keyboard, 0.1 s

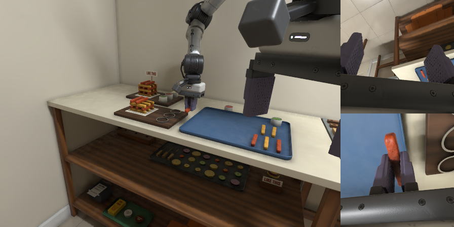R 94 260 787, 0 100 0, -86 0 50, 13. L 143 80 208, 0 100 0, -44 0 90, 94. Base. Camera 346, 1 35 94, 100 -4 0

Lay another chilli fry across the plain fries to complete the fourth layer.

R> a22 r2 w13 q1 x3
